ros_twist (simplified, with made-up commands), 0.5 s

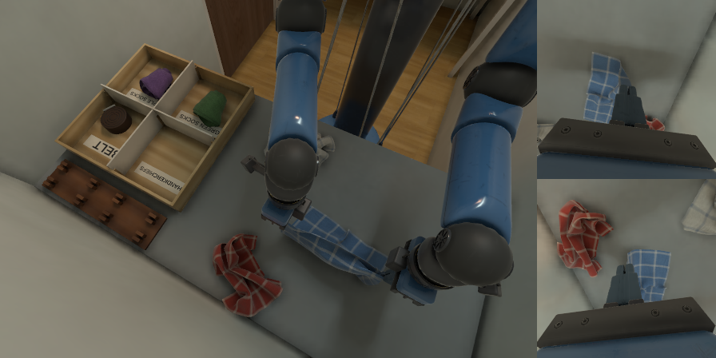R 540 -19 159, 12 0 -99, -99 1 -12, 2. L 542 231 160, 12 0 -99, 99 -1 12, 2. Base. Camera 665 47 731, -31 -22 -93, -49 87 -4

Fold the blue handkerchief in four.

right_twist: {linear: {x: 0.032, y: -0.001, z: -0.028}, angular: {x: 0.00, y: 0.05, z: 0.00}}
right_gripper: {position: 0.000}
left_twist: {linear: {x: 0.033, y: 0.000, z: -0.028}, angular: {x: 0.00, y: 0.05, z: 0.00}}
left_gripper: {position: 0.001}
cmd_vel: {linear: {x: 0.000, y: 0.000}, angular: {z: 0.000}}
